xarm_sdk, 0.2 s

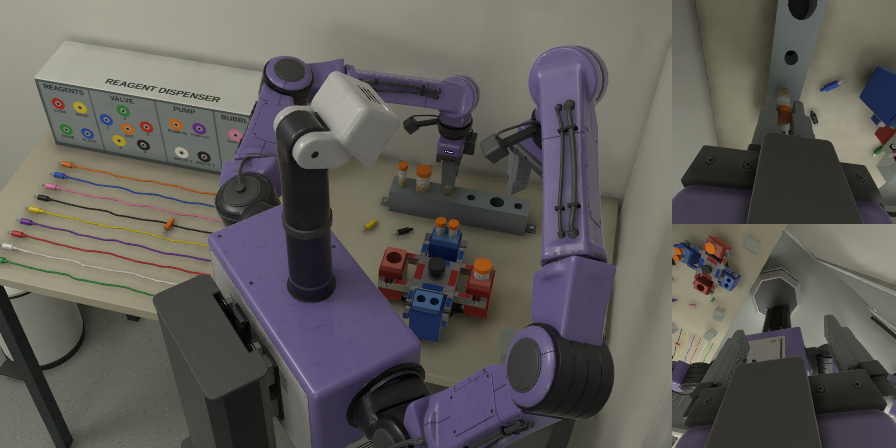R 333 -131 560, 0 0 -100, 0 -100 0, 94. L 561 353 115, 0 0 -100, -72 -69 0, 19. Base. Camera -307 -727 1414, 33 60 -72, 87 -50 -2
right.set_servo_cartesian([333.2, -131.1, 559.9, -180.0, 0.0, 0.0])
right.set_gripper_position(850)
left.set_servo_cartesian([561.4, 352.9, 115.4, -179.9, 0.0, -46.4])
left.set_gripper_position(173)
base.move(0.0, 0.0, 0.0)

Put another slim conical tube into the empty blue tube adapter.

left.set_servo_cartesian([561.5, 353.0, 137.7, -179.9, 0.0, -46.3])
left.set_gripper_position(102)
base.move(-0.1, 0.0, 0.0)
